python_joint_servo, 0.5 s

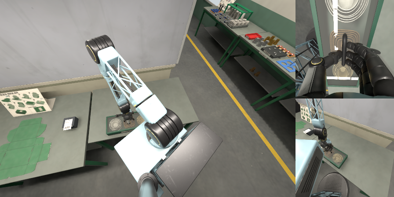R joints 0 66 4 131 11 -18 21, 436 29 120, 0 1 -100, 86 -50 0, 8, tips 0 -18 175, 30 13 177, 0 13 177, -30 13 177. Torso joints 866. Base. Camera -8 158 1184, 40 -35 -85, -66 -75 0
arm.servo_j([0.007, 1.156, 0.073, 2.295, 0.197, -0.318, 0.363])
arm.gripper.move(0.008)
arm.move_thumb(0.000, -0.018, 0.175)
arm.move_index(0.030, 0.013, 0.177)
arm.move_middle(0.000, 0.013, 0.177)
arm.move_ring(-0.030, 0.013, 0.177)
torso.move(0.866)
base.move(0.000, 0.000, 0.000)

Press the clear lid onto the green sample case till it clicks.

arm.servo_j([0.007, 1.156, 0.072, 2.294, 0.197, -0.316, 0.362])
arm.gripper.move(0.029)
arm.move_thumb(0.000, -0.030, 0.175)
arm.move_index(0.030, 0.025, 0.177)
arm.move_middle(0.000, 0.025, 0.178)
arm.move_ring(-0.030, 0.025, 0.178)
